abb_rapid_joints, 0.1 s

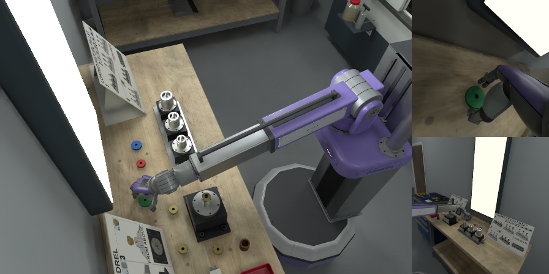R joints -8 80 240 -32 -58 60, 848 44 874, 0 -1 -100, 77 -64 0, 62, tips 15 9 122, 24 87 123, 6 86 123, -8 32 78, -18 32 70. Torso joints 697. Base. Camera 767 658 2092, -15 -56 -82, -97 26 0
MoveAbsJ [-8.4,80.3,239.5,-32.2,-58.0,60.2], vmax, fine, tool0;
g_MoveTo 62.2;
Set_thumb [15.2,9.4,122.0];
Set_index [23.8,87.3,123.1];
Set_middle [5.9,86.0,123.0];
Set_ring [-8.3,31.8,78.2];
Set_little [-18.4,31.8,70.5];
Set_torso [696.5];
Set_base [0.0,0.0,0.0];

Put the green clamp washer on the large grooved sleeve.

MoveAbsJ [-8.4,79.6,240.6,-32.5,-57.4,60.7], vmax, fine, tool0;
g_MoveTo 45.5;
Set_thumb [15.2,19.4,122.0];
Set_index [23.8,77.3,123.1];
Set_middle [5.9,76.0,123.0];
Set_ring [-8.3,31.7,78.0];
Set_little [-18.2,32.0,70.9];
Set_base [-0.1,0.2,0.0];
